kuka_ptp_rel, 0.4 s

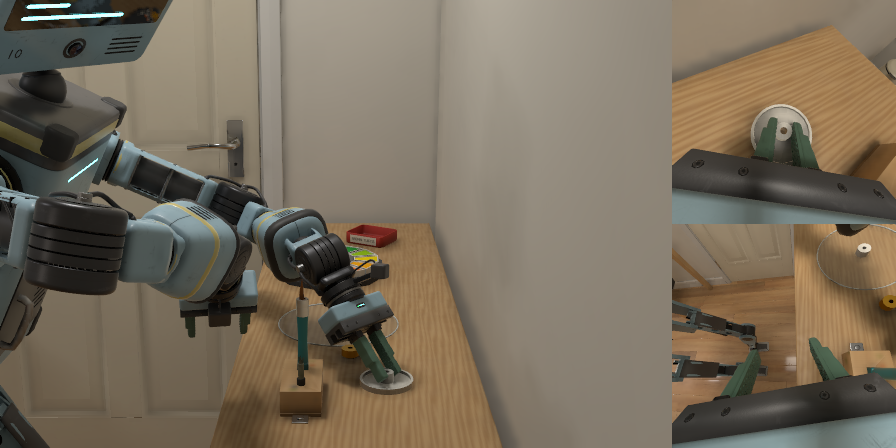R joints 123 51 -112 125 -70 40 -42, 377 -88 99, -11 63 -77, 98 19 1, 68. L joints 89 10 -77 73 -132 48 21, 637 -77 22, 49 -49 -72, -71 -71 0, 20. Torso joints 416. Base. Camera 574 -1438 621, -1 97 -26, 100 1 0

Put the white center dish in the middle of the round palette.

R: PTP_REL {A1 0.09, A2 -0.08, A3 0.00, A4 0.06, A5 -0.08, A6 -0.02, A7 0.19}
L: PTP_REL {A1 1.41, A2 8.47, A3 0.57, A4 10.81, A5 0.73, A6 3.50, A7 3.41}
L: GRIP(11.8)
